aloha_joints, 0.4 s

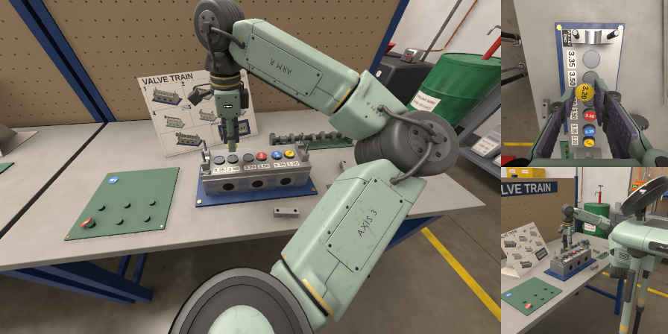R joints 60 111 -60 107 -59 109 -32, 619 -4 185, 0 1 -100, 100 1 0, 29. Torso joints 588. Base. Head -7 45. Camera 237 -10 461, 70 -9 -70, -12 -99 0
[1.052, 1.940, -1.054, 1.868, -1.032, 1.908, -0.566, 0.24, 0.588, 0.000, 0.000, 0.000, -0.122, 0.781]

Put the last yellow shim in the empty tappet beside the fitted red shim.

[1.164, 1.908, -1.150, 1.904, -1.100, 1.829, -0.701, 0.22, 0.588, 0.000, 0.000, 0.000, -0.121, 0.781]
